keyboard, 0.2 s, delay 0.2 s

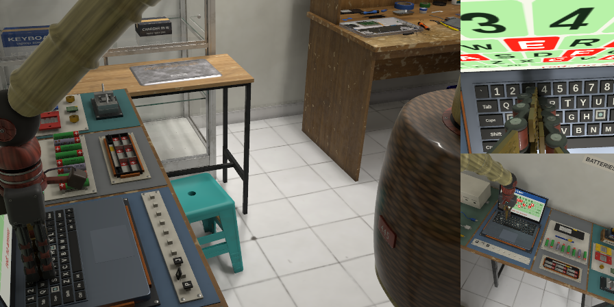R -313 593 693, -1 100 1, -32 -1 95, 0. Base. Camera 628, 0 47 88, 100 -1 0

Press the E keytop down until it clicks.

> a1 r4
